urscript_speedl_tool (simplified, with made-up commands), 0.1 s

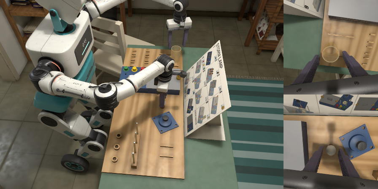R 90 986 783, 0 100 0, -22 0 -98, 48. L 188 927 1149, 0 100 0, -98 0 -18, 75. Base. Camera 1049, -1 77 64, 100 2 0

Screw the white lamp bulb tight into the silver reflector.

right: speedl(in_tool([0.000, 0.002, 0.042, 0.00, 0.00, 0.00]), a=5)
right: rq_move(160)
left: speedl(in_tool([0.000, 0.000, 0.000, 0.00, 0.00, 0.00]), a=5)
left: rq_move(107)
set_base([0.000, 0.000, 0.00])
